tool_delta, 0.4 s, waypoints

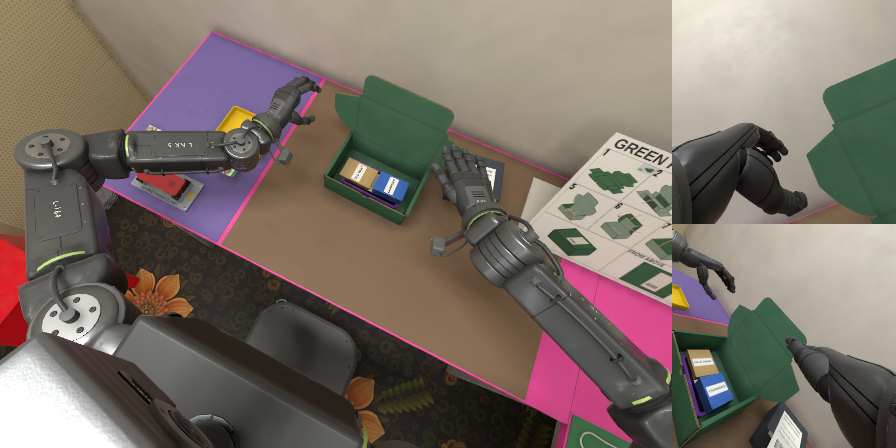R 225 531 239, 0 95 33, -1 -33 95, 22, tips 47 87 62, 22 119 83, 4 125 90, -15 119 85, -33 104 71. L -38 571 474, 62 62 49, -19 71 -67, 49, tips 13 -10 105, 17 -72 106, 3 -71 105, -11 -71 102, -23 -72 92. Base. Camera 1556, 2 95 32, 100 -2 0

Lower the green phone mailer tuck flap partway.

R544603507487494515501t500500500i500502497m500502497r501502497l500501500 L485468503527505474501t499502500i500501500m500500500r500500500 B500500500
